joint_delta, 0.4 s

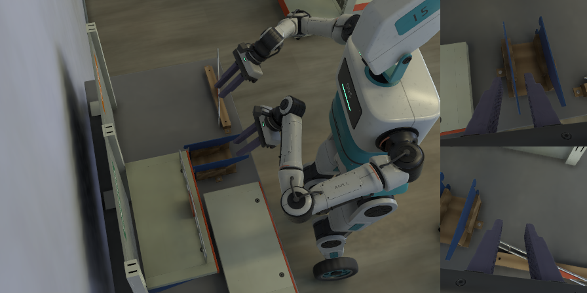R joints 33 48 -28 132 -138 91 39, 496 -215 999, 63 15 -76, 21 -98 -1, 34. L joints 75 15 -84 118 -138 101 102, 455 1 963, 57 -3 -82, 10 -99 10, 34. Torso joints 392. Base. Camera 637 831 2341, -7 -52 -85, -99 10 2

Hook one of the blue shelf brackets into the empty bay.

R500501501500502499500500 L544441374407513457561500 B500500500
